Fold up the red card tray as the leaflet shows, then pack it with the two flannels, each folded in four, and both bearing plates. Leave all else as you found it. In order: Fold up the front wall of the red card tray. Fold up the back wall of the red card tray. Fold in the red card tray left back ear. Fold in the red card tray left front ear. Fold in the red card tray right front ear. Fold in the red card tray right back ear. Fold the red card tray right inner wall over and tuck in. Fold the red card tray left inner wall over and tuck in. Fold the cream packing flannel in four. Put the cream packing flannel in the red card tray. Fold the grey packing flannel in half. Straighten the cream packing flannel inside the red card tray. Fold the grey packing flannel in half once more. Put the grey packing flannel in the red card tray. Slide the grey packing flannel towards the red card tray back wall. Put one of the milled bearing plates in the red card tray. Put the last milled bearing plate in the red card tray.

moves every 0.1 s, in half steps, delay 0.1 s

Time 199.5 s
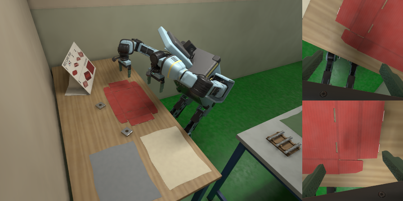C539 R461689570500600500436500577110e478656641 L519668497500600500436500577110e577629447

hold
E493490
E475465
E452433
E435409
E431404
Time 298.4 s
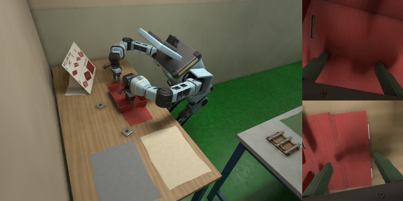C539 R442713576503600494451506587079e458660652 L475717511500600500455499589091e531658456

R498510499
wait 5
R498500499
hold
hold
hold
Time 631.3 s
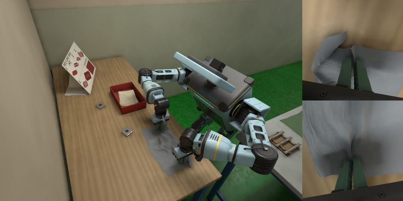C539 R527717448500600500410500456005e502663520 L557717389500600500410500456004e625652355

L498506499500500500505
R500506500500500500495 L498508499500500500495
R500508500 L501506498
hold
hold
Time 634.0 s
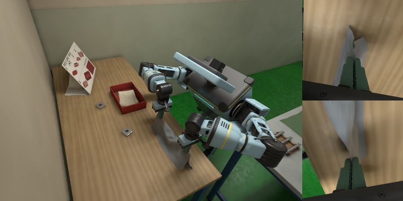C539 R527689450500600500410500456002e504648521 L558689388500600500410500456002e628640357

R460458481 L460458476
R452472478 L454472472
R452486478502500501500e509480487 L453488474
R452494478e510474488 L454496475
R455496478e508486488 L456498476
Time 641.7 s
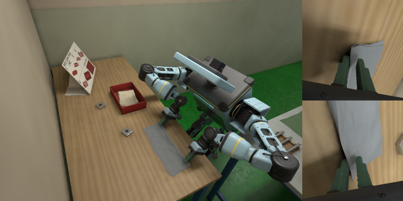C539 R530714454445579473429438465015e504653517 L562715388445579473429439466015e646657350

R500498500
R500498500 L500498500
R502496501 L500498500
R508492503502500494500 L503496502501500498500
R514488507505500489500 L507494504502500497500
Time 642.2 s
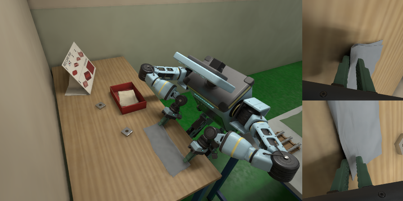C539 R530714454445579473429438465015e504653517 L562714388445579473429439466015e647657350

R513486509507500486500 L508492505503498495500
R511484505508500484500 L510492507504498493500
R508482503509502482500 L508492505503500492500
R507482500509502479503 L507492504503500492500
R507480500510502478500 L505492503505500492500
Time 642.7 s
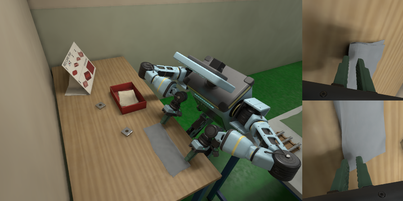C539 R533709455458588479420453462015e503650521 L564712389450583475426444463015e647655350

R506478502510504478504 L504490501505500492500
R504478501509508479500 L504490501504500491500
R506478499508508481504e501490506 L504490501504500491500
R505478496505510482500e502488504 L503492499505500489500e499482502
R504476493501512484505 L503490499507500490503
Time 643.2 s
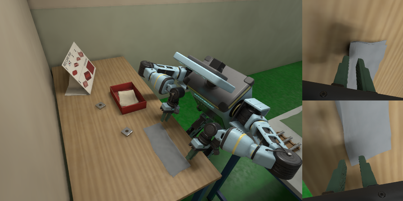C539 R535703455476596488411473463025e503648524 L565709390457588479421452461015e646651351

R503478492500516488500 L502490501507500490500
R502478489499522490506 L503492502506500487500
R503478485500526488500 L503490499506500487500
R502478482502528489507 L503488499505500489500
R502478479502532489500 L503486499505500489500
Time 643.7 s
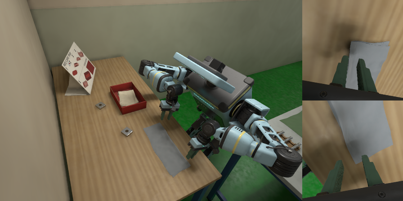C539 R536697453485598491404484479036e504647522 L566707390466593484417463459018e645649351

R501478477502534489506 L504486501506500487504
R501480477501536491500 L504484498506500487500
R502484475500536493505 L504482498505500489505
R502486475500536493500 L503478495507500490500
R501488477500534493505e508488484 L500474488506500487506
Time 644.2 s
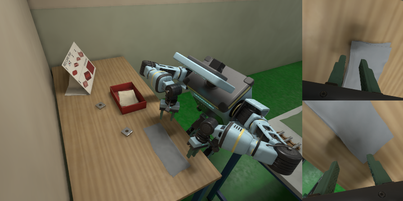C539 R536692446492600496401493511054e506645516 L567702390477597488413474457027e643647352

R501492477500532493500 L498470482506500487500
R501494477499532494504 L497468479505500489506
R503496478501530496500 L498468474505500489500
R503496478501530496504 L497468472505500489506
R503496478499530497500 L497468472505500492500
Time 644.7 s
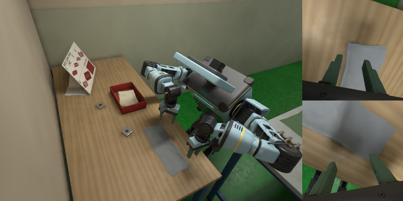C539 R536689440498600498410499544067e509643510 L567693384489599494411488456045e642644353

R503496478499530497503 L496470473504500493505e497486505
R504496479499528497500 L496474473503500492500
R503498481501526498500 L496478473502500494504
R502498479501526498500 L496482473502500497500
R503498478500526500505e512490482 L499484473502500497504
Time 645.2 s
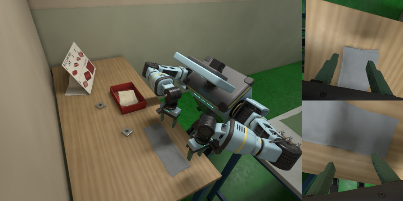C539 R537688434500600499425501567070e511642505 L566686377496600498410495456054e641641354

R503498481500524500500e510488488 L499486476501500496500
R502498482500524500500 L499486476501500496503
R501498484500522500500 L499488476
R502500482500520500503 L499490476501500498503
R504500483500518500500 L500492478
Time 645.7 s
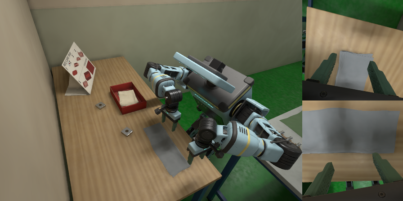C539 R538688429500600499441501581075e514640501 L565682370499600499410498456061e641641354

R502500487500518500500 L499494480
R500500488500516500500 L499494480501500498500
R500500488500514500500 L499494483
hold
R501500498 L499498497500500500503
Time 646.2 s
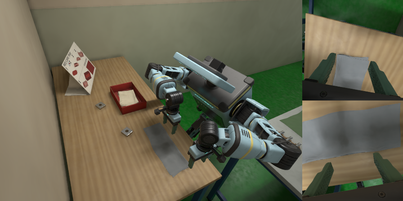C539 R538688425500600500456501590078e516640498 L565680364500600500410500456064e640641354

R500500500500500500500
L500500500
R500500500
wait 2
R499508494
R498516489
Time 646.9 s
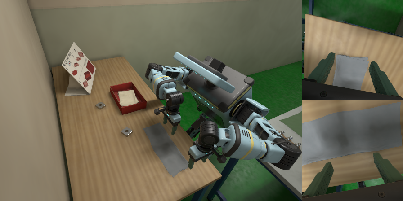C539 R538688425500600499456501590078e516640497 L565680364500600500410500456067e640641354

R495524485
R495530482
R494536480
R494542480502500501500e507516483
R493546481
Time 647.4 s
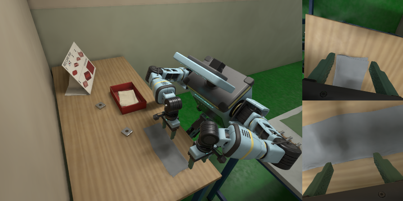C539 R537696420500600500456500590078e517645493 L565680364500600500410500456067e640641354

R492548483
R493548486
R494546487
R495542489
R497536493
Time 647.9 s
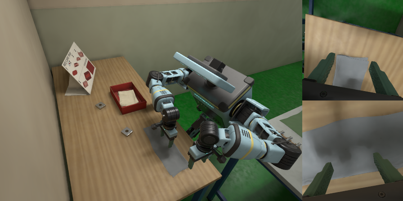C539 R535708416500600501456499590078e517651490 L565680364500600500410500456067e640641354

R498528496
R499522497
R498512499
hold
hold
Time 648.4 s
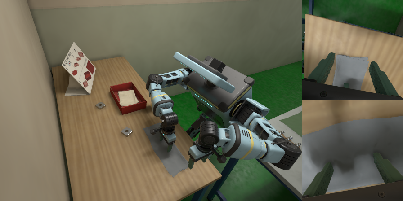C539 R534715415500600501456499590078e517655489 L565680364500600500410500456067e640641354

R500500500
hold
R500504500
R500508500
R500510500
R500510500
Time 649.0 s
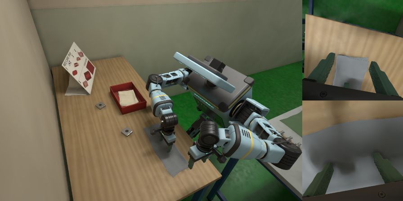C539 R534716415500600501456499590078e517655489 L565680364500600500410500456067e640641354

R502510501
R502508501
R500510500500500500500
hold
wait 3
R502510501500500500493
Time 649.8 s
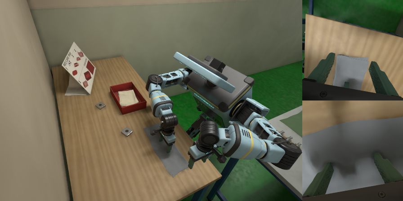C539 R534717415500600500456500590078e517656489 L565680364500600500410500456067e640641354

hold
hold
hold
R500510500501500498493
R500508500
R500510500500500500493
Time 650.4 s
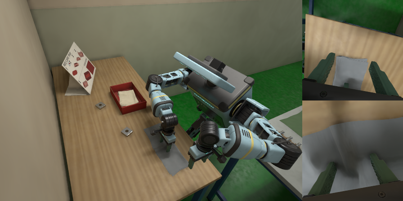C539 R534717415500600500456500590065e517656489 L565680364500600500410500456067e640641354

hold
R500508500502500501493
hold
R499510502501500498493
hold
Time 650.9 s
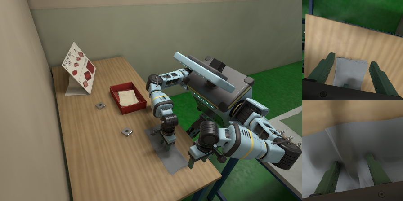C539 R534717415499600500456500590046e517656489 L565680364500600500410500456067e640641354

R501510503500500500492
hold
R500510500503500499494
hold
R499510502500500500492
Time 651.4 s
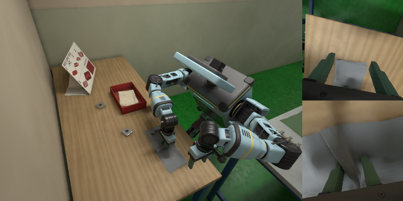C539 R534717415500600500456500590032e517656489 L565680364500600500410500456067e640641354

hold
R499508502500500500494
hold
R500510500503500499492
hold
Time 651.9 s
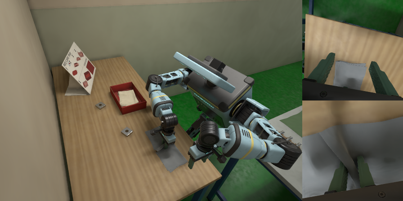C539 R534717415500600500456500590014e517656489 L565680364500600500410500456067e640641354

R502510501500500500495
hold
R499510502500500500495
R499510502503500499495
hold
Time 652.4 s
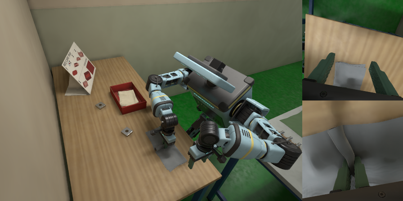C539 R534717415500600499456500590009e517656489 L565680364500600500410500456067e640641354

hold
R501510503500500500500
hold
hold
hold
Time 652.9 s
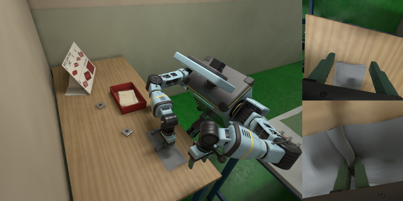C539 R534717415500600500456500590009e517656489 L565680364500600500410500456067e640641354

hold
R499508502
R499506502
R499502502
R499500502
R500498500
R500494500
R502492501
R502490501
R500488500
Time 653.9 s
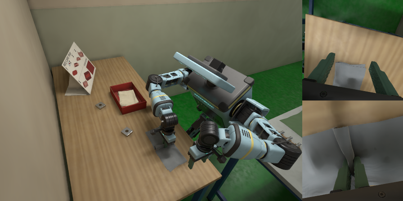C539 R534716415500600500456500590008e517656489 L565680364500600500410500456067e640641354

R500486500
R500484500
R500480500
R498476499
R498474499
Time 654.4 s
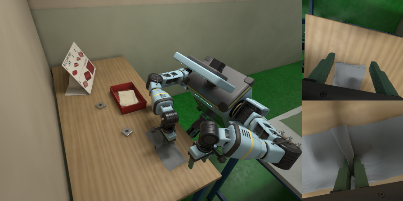C539 R534711415500600500456500590008e517654489 L565680364500600500410500456067e640641354

R500472500
R500470500
R500470500
R500470500
R500470500
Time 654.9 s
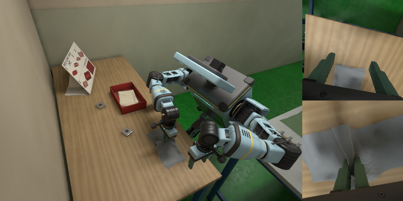C539 R534702415500600500456500590008e518650489 L565680364500600500410500456067e640641354

R500472500
R500476500e506482499
R500482500e506482499
R500490500
hold
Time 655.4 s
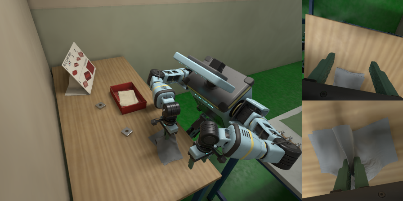C539 R534697415500600500456500590008e519646490 L565680364500600500410500456067e640641354

hold
hold
R500496500
R500488500
R500482500
R500482500
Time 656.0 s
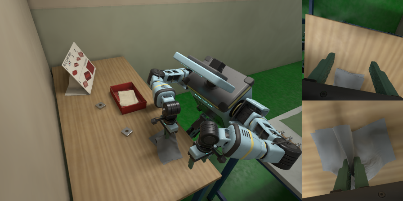C539 R534694415500600500456500590008e519645490 L565680364500600500410500456067e640641354

R500478500
R500474500
R498472499
R498470499
R500466500
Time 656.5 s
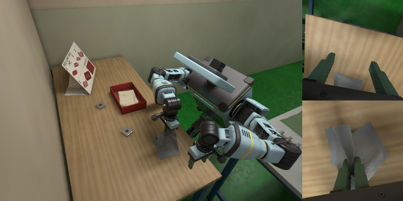C539 R534688415500600500456500590008e520643489 L565680364500600500410500456067e640641354

R500464500
R499460502
R497458505
R494456506
R493458507e508474505
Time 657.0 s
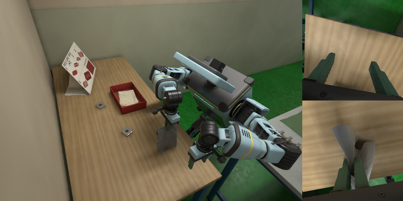C539 R533676416500600500456500590008e522637490 L565680364500600500410500456067e640641354

R491462511
R487466516502500501500
R480470523
R473474530
R469478537
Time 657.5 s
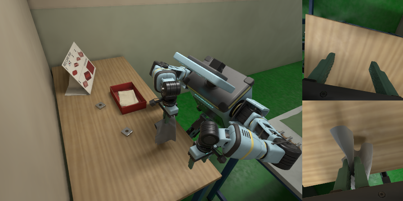C539 R530667420500600500456500590008e523633492 L565680364500600500410500456067e640641354

R470480538
R471486536
R472490535
R472492535e485492533
R474492533
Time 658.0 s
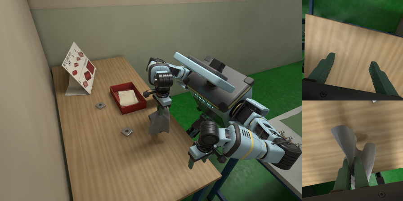C539 R521663431500600500456500590008e516631504 L565680364500600500410500456067e640641354

R475492531
R476494532
R477496531
R477496528
R478496526
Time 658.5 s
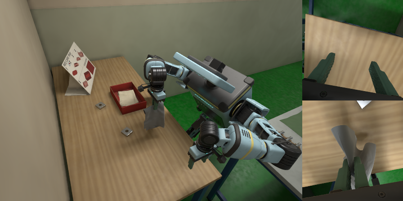C539 R515662440500600500456500590008e513631512 L565680364500600500410500456067e640641354

R480496527
R482498527
R485498523
R485498519
R486500517
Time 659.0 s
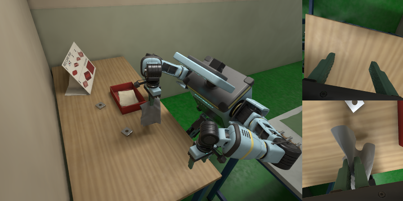C539 R510661446500600500456500590008e511632517 L565680364500600500410500456067e640641354

R488500514
R491500511
R496500507
hold
hold
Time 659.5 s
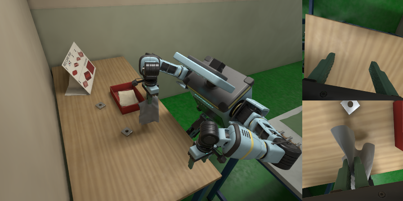C539 R508661449500600500456500590008e509633520 L565680364500600500410500456067e640641354

hold
hold
hold
hold
hold
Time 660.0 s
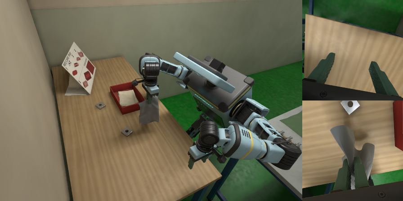C539 R508661449500600500456500590008e509633520 L565680364500600500410500456067e640641354

hold
hold
hold
hold
hold
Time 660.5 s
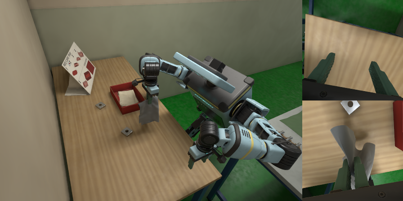C539 R508661449500600500456500590008e509633520 L565680364500600500410500456067e640641354

hold
hold
B500497500
B500493500
B500489500
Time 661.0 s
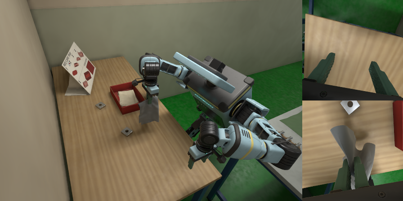C539 R508661449500600501456499590008e509633521 L565680365500600500410500456067e640641354

B499485500
B499480500
B499476500
B500473500
B500471500
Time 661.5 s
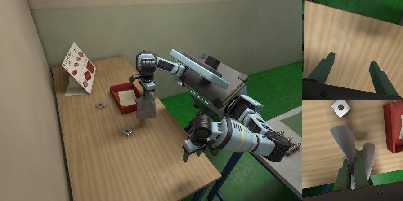C539 R502661460500600500456499590008e503633531 L558680375500600500410500456067e634641365

B499468500
B499466500
B499464500
B499463500
B499463500
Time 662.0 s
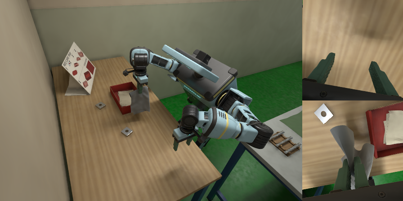C539 R493661474500600500456499590008e495633544 L550680390500600500410500456067e626641377

B499463499
B499464499
B499465500
B499466500
B499468500
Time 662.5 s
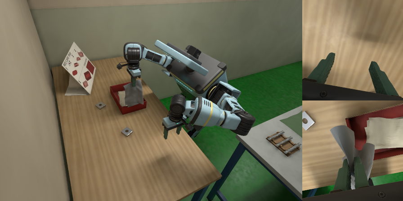C539 R482661492500600500456500590008e484633561 L539680407500600500410500456067e615641395

B499471500
B500474500
B500478500
B500482500
B499485500
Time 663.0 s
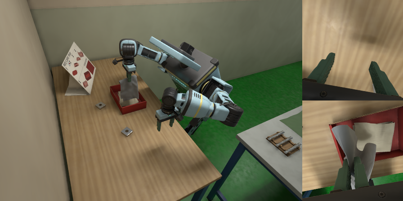C539 R474661505500600500456500590008e475633576 L531680420500600500410500456067e606641409

B499489500
B500494500
hold
hold
hold
